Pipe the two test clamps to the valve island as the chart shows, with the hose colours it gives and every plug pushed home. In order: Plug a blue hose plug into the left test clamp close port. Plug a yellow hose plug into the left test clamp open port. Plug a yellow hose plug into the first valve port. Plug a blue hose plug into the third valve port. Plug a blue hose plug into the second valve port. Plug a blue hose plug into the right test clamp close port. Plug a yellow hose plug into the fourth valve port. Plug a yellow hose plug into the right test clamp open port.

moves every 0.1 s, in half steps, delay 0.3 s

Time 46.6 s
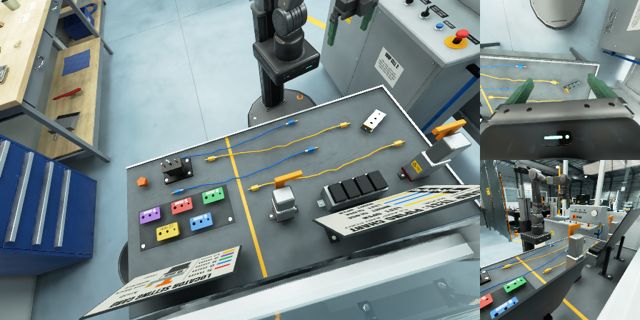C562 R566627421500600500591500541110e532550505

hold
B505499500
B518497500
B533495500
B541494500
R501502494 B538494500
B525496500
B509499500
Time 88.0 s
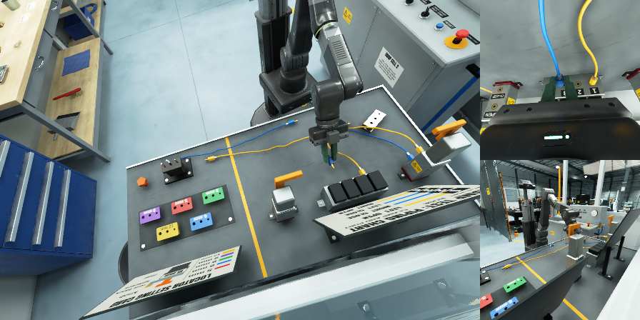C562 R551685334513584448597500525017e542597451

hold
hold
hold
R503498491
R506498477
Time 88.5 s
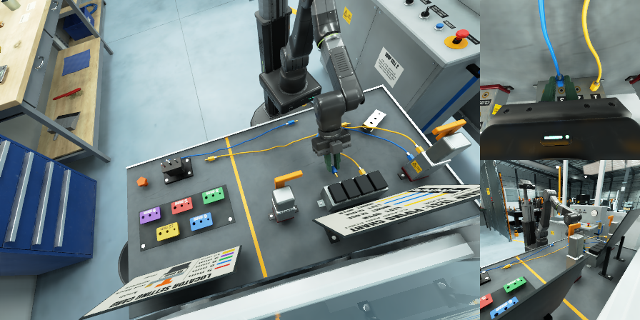C562 R551687332514584447597500526017e543599447

R508500473
R507498478
R505498479
R507498478
R507498478497500499500
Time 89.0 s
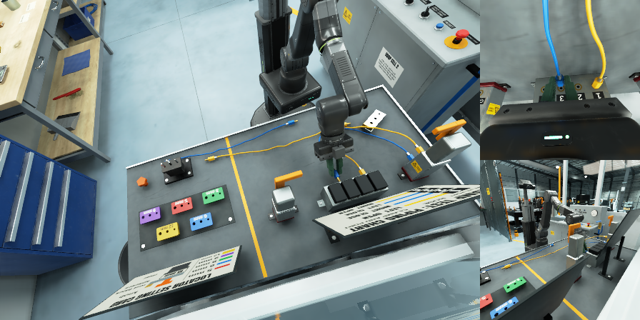C562 R553688326514584448597500525017e544601442

R506498477
R507498478496500501500
R507498475494500499500
hold
hold
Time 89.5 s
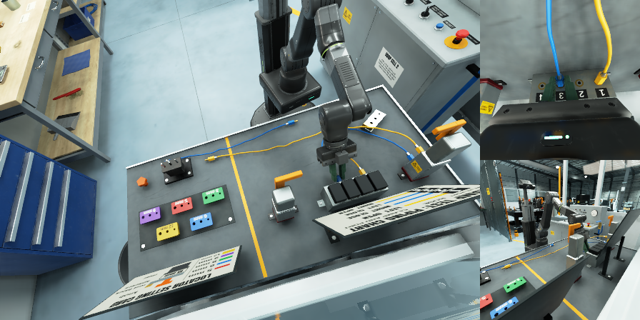C562 R554688322514584448597500525017e545604438

R502498496494500499500
R499498506497500499500
R498498508
hold
hold
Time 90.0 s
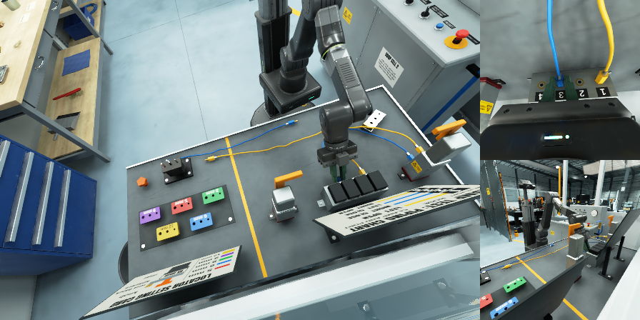C562 R554688321514584447597500526017e545603438

R500498507500500500514
hold
hold
hold
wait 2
R497490509
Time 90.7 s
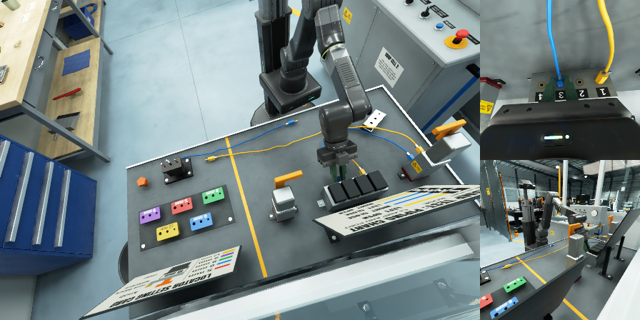C562 R554688322514583447597500525031e545603439

R494474523
R488456542500494500500
R481446557500484500500
R475450566500470500500
R473462570500456500500
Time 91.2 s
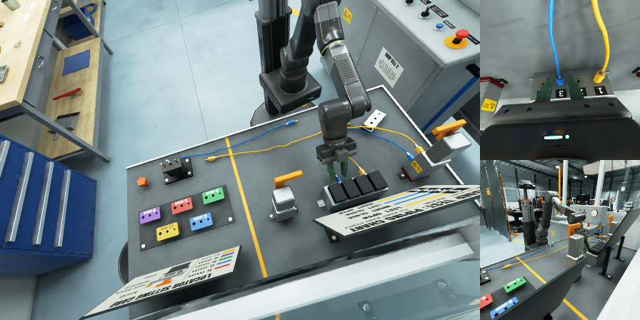C562 R553684325514584447597500526031e543600445

R470474569500448500500
R465484570501444502500
R461490570501444502500
R459494572502444499500
R459500572502444499500
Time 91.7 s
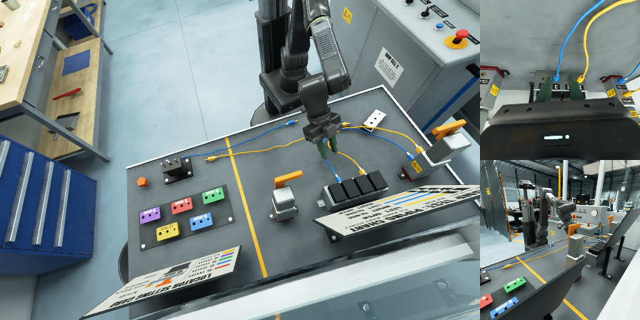C562 R545673343532583455581501559031e536594458

R458504570501444502500
R457508571501444502500
R457512571502444499500
R457516571502444499500
R454520571501444502500
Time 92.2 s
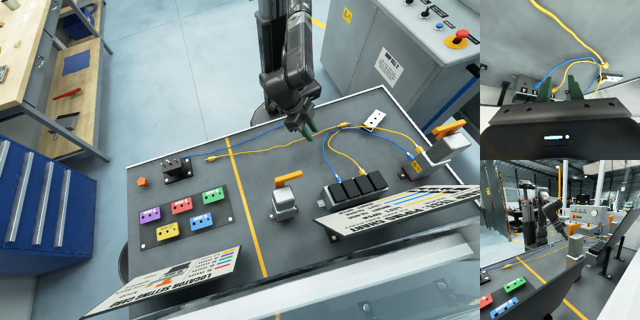C562 R533673364551584480535501594031e530594461

R455524569501448502500
R458528563503456501500
R464528554503468501500
R472524541501484502500
R482514527
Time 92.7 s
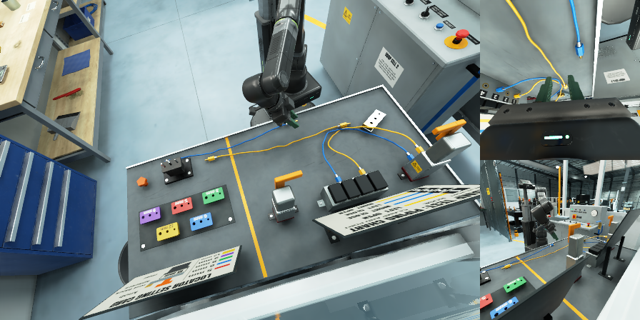C562 R520679383554584507487501599031e525595458

R493506515
hold
hold
hold
R512512504500496500500
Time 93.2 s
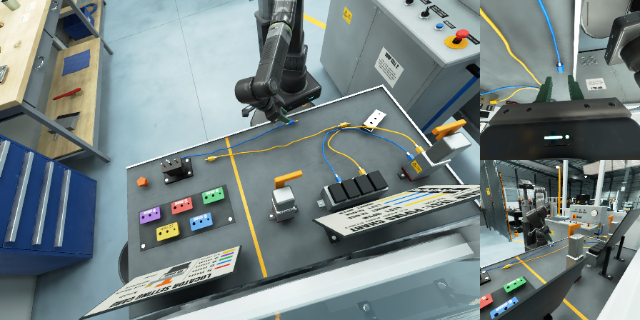C562 R516683389553584511480500598031e524595458

R523528506500492500500
R522538504500490500500
R513540505500492500500
R507536503
R502526503
R501512502
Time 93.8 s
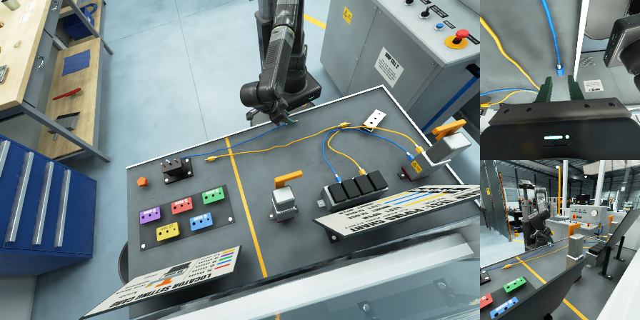C562 R520691390552584514474500596031e525596455

hold
R501500502
R501500502500500500469
hold
hold
hold
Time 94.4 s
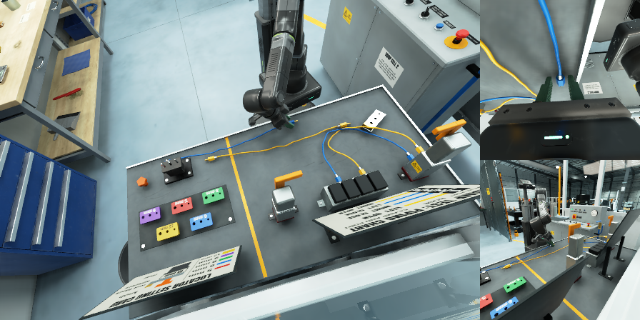C562 R520694390553584515473500596031e524597453

hold
hold
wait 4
R504478499
R508456494500502500500
R516438484498514501500
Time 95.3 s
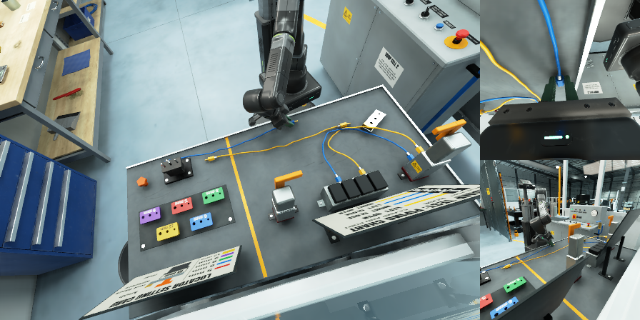C562 R520694390553584515473500596017e524597453

R526432475500528500500
R536440463500540500500
R540454456499550498500
R545468449499554498500
R549480447500554500500
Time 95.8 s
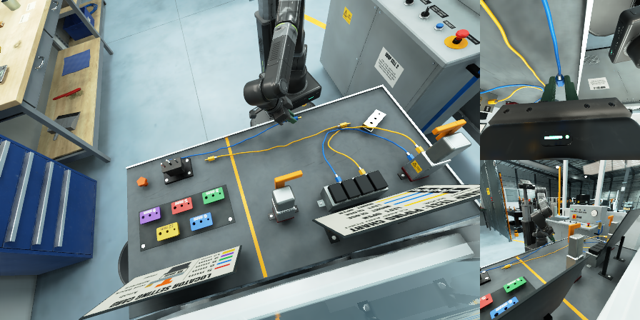C562 R526679384554584504493500600017e528594461

R551488443498552501500
R551494443498552501500
R549500444499554498500
R546502444497554499500
R545502445498554501500
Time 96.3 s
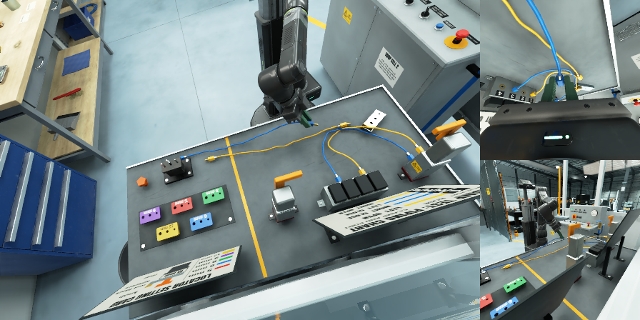C562 R539674368549584478542500591017e532592467

R545504445500554500500
R545508445500554500500
R542512445498554501500
R538520442498552501500
R535526442498548501500
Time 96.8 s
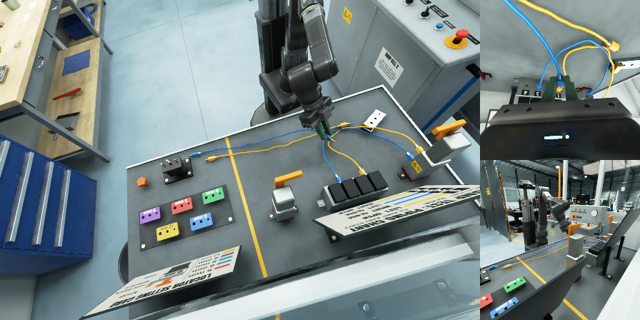C562 R551675353532584457582499558017e538592465

R529534446498532501500
R523540455498514501500
R513536467
R507526478500502500500
R502514489
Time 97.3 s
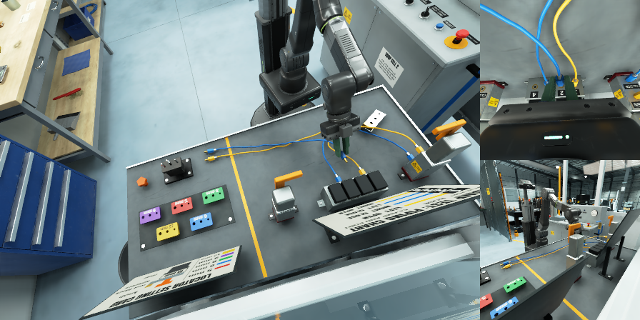C562 R560684338514584448596500526017e545597453

hold
hold
hold
hold
hold
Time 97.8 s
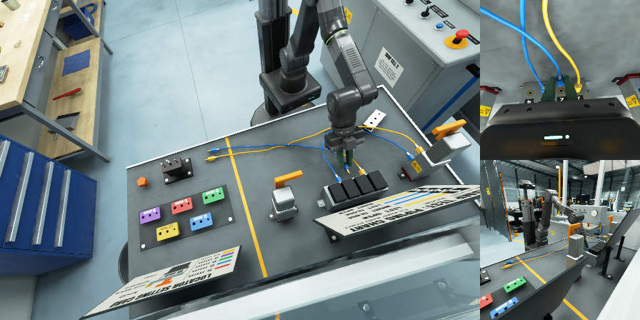C562 R561687334514584448597500525017e547599448

R503498491
R506498477497500499500
R506498474
R506498477
R505498479
R505500479
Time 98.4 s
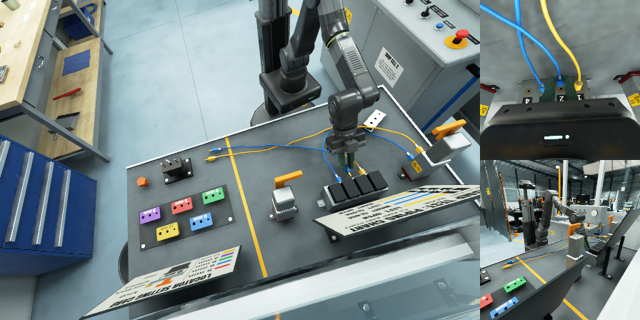C562 R563687329514584447597500525017e548600445

R505498479
R507498475496500498500
R506500477
R507500475494500499500
R505500479
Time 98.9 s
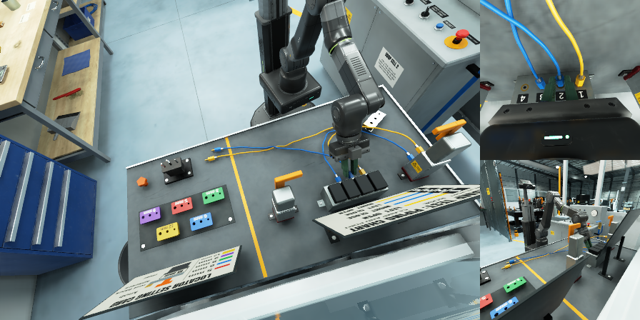C562 R564687325514584448597500525017e549603441

hold
hold
R502500496497500499500
R500498507
R498498508
R498498508500500500500
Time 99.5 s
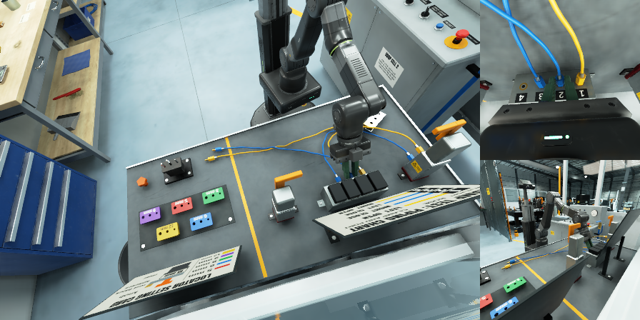C562 R564687324514584448597500525017e549603440

hold
hold
R498498508502500499514
hold
hold
R498498508501500502500
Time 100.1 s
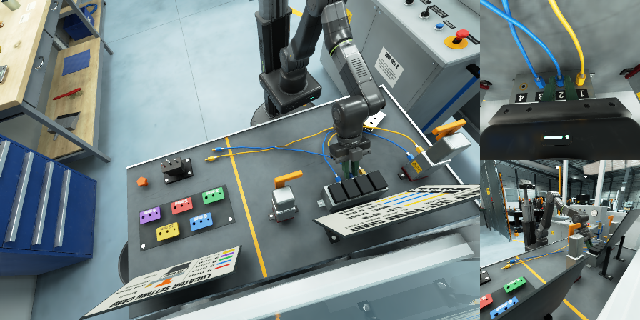C562 R564688324514584447597500525017e549603441

hold
hold
R498492508
R494474523
R483454539500504500500
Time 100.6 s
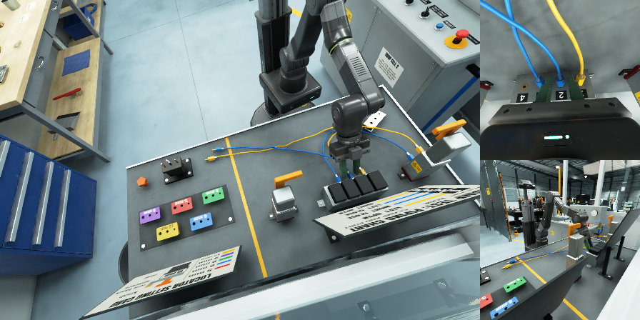C562 R564687325514584447597500525031e549602441

R466442550500508500500
R442446554500520500500
R416458550500538500500
R397474544500550500500
R388486535500554500500
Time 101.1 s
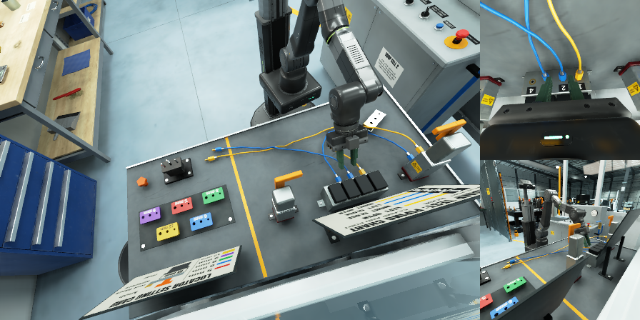C562 R558677334511584447598500521031e544596454

R385494530500556500500
R384498529500556500500
R384500529501556502500
R384500529501556502500
R385502530501554502500
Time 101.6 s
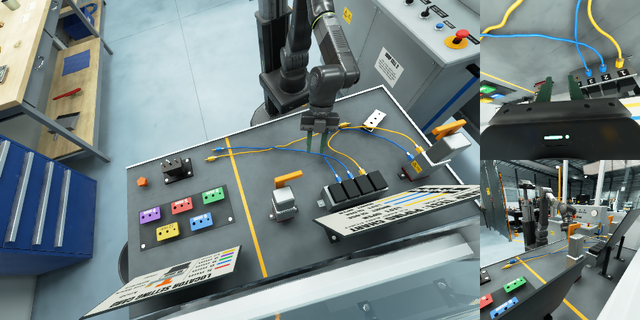C562 R526672345483584448595499468031e539593462

R386502532498554501500
R386500532498556501500
R386500532501556502500
R386504532501556502500
R389510533501556502500
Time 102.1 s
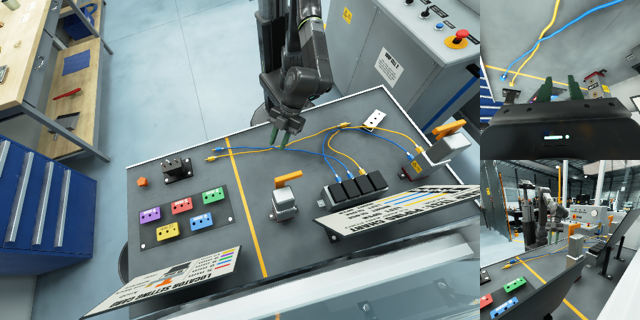C562 R494672353460584463566499425031e534594460

R392516533501554502500
R397522530500552500500
R407526527498544501500
R422528524499530503500
R440526519501516502500
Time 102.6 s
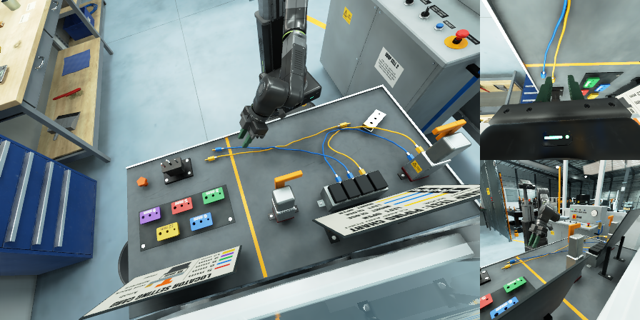C562 R467675361448584486526500403031e526598449

R456522513
R472512509500502500500
R489504505
hold
hold
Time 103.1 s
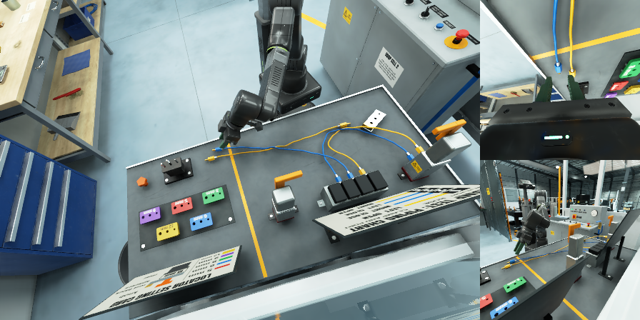C562 R449682365446584497506500400031e519601444

R493514500
R486530500
R486540500
R492540503
R497532502
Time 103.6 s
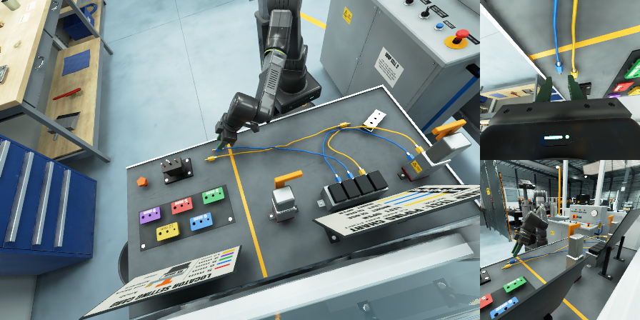C562 R446687365446584497505500400031e518602442

R501522502
R503512501
hold
hold
R501498502500500500469
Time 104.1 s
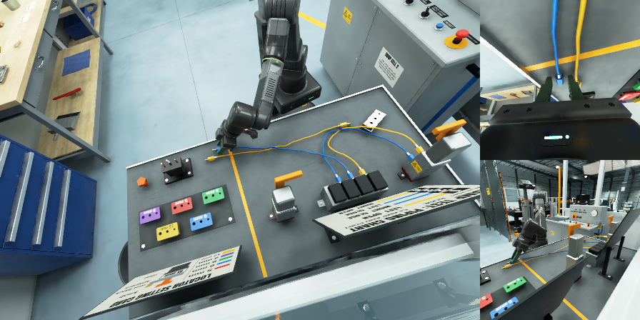C562 R445694365446584497506500400031e516604439

hold
hold
hold
hold
hold
R504478499
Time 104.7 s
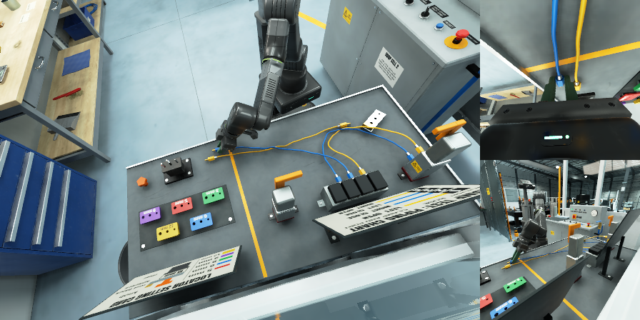C562 R445694365446584497506500400017e516604439

R509456496498498501500
R519440489498486501500
R526434482500472500500
R532440473500460500500
R539454466500452500500
R547468463500448500500
R553478461500446500500
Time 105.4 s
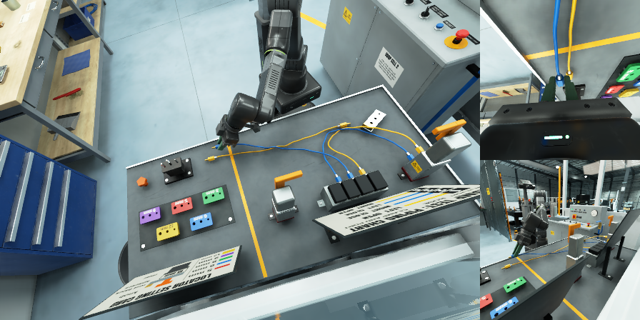C562 R450681362447584489520500402017e520600446

R555486460499446498500
R557492459499448498500
R557496459500448500500
R559498459500448500500
R561498461500446500500
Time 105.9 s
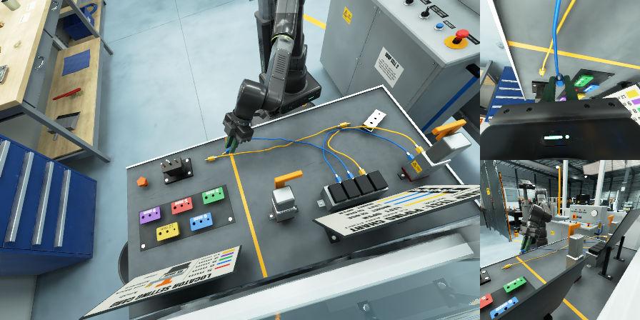C562 R465675349461584463569500427017e524597451

R559500462500446500500
R558502460502448499500
R559504462502448499500
R558506460499446498500
R555510460499446498500
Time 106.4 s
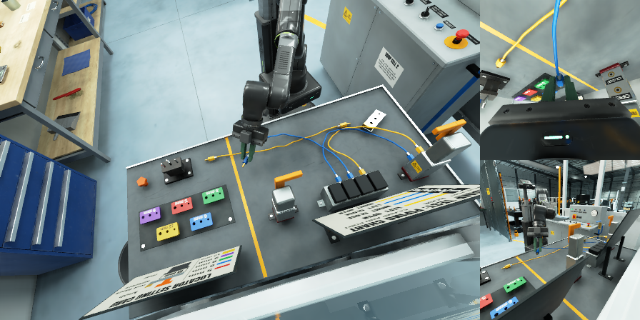C562 R479675339481584449594501465017e525598449

R552518459500448500500
R548526457500452500500
R538536460500468500500
R526540463500484500500
R516534470
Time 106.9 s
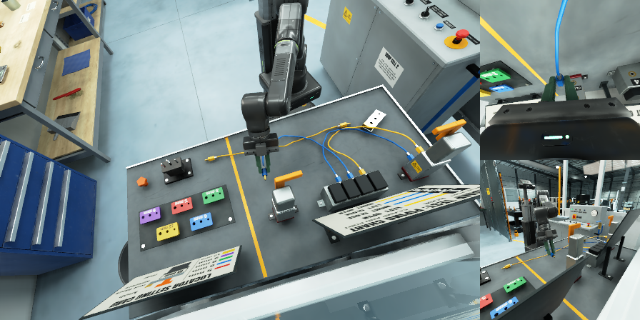C562 R494679327507585447599500514017e524603439

R508526480
R504514492
hold
hold
hold
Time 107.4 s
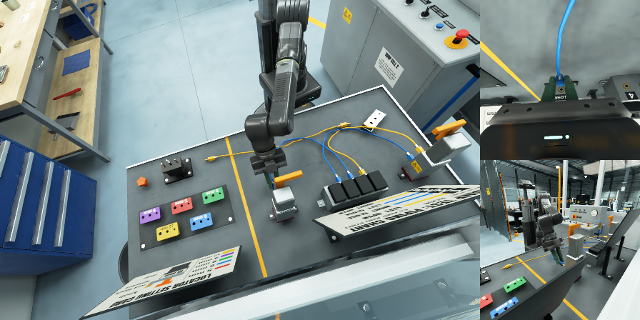C562 R499688318514585448597500526017e523608431

hold
R502496489
R506496477
R509498474497500499500
R509498477
R507498478
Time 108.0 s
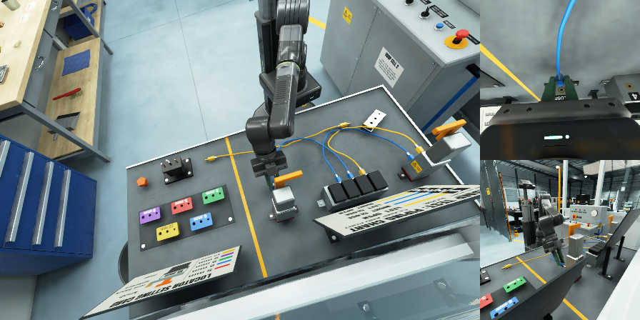C562 R500688314513585448597500526017e523610429

R507498478
R506498481
R507498478497500499500
R507498478494500499500
R507500475
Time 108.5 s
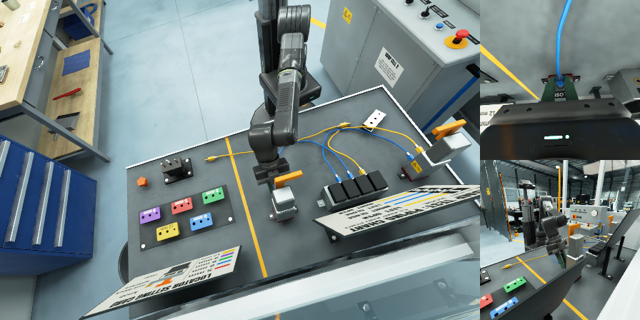C562 R502688309514584448597500526017e524613424

hold
R504498485
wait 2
R502498496496500501500
R500498507
R498498508497500499500
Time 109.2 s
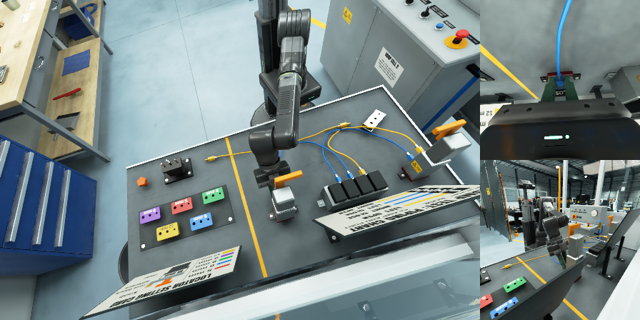C562 R502688307514584448597500526017e524614422

hold
hold
R500498507501500502514
hold
hold
